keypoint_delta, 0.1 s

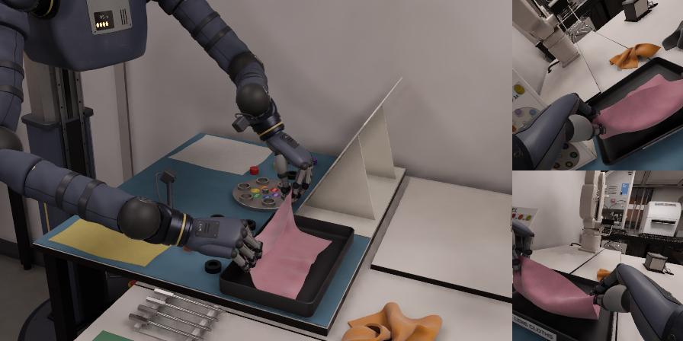R 2 585 926, 54 74 39, 83 -42 -36, 0, tips 13 44 125, 22 52 126, 4 51 126, -13 47 122, -28 49 109. L 84 564 1115, -3 100 -6, -92 0 40, 0, tips 17 -42 126, 23 -53 126, 4 -49 127, -13 -47 121, -27 -49 110. Base. Camera 670, 1 41 91, 100 -2 0

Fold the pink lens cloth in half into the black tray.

R507501498499500499499501499t503515495i498492497m500496498r500500500l500500500 L506502498500500499500500499t499485495i498510497m500505497r500500500l500500500 B500500500
